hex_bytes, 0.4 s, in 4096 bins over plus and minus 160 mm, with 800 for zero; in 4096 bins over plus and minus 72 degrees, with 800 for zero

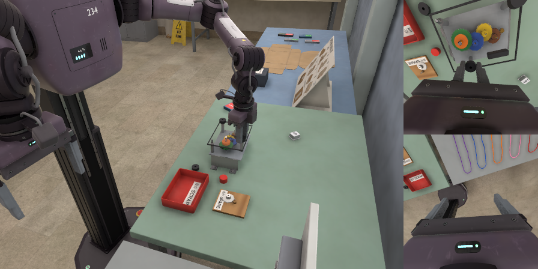R -281 351 358, 0 100 0, -53 0 -85, 110. L 112 601 827, 0 100 0, 62 0 79, 25. Base. Camera 711, -3 58 82, 100 5 0

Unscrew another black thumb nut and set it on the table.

8008008008008008000007FE8007FF80580051DA22800800800
